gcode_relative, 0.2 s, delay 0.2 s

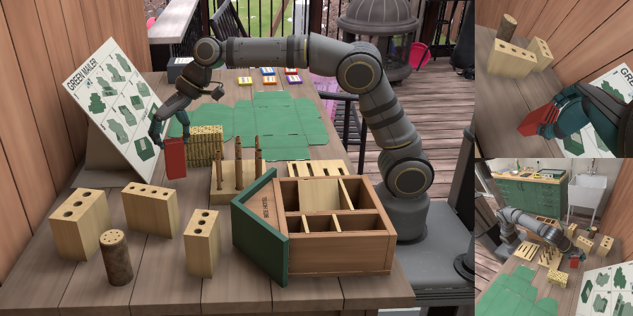R 581 -47 960, 0 -1 -100, 95 33 0, 40, tips 13 11 105, 17 63 105, 3 63 106. Base. Camera 429 824 1400, 1 -87 -49, -100 1 -3

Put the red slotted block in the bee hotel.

G91 G1 X-21.1 Y31.4 Z16.7 A-0.3 B0.4 C7.8 S24.5
